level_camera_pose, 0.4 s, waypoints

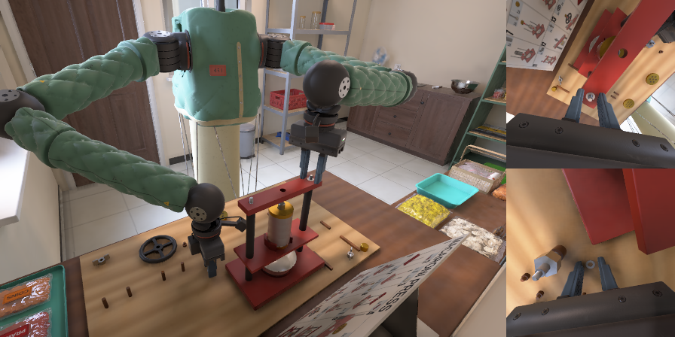R -97 550 454, 0 100 0, 44 0 -90, 26. L 144 301 514, 0 100 0, -81 0 58, 25. Base. Camera 571, 1 49 87, 100 -3 0
R476638364500600500544500410026 L536575378500600500419500558025 B500500500

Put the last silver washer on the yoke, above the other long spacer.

R476638364500600500543500410019 L536576379500600500419500558026
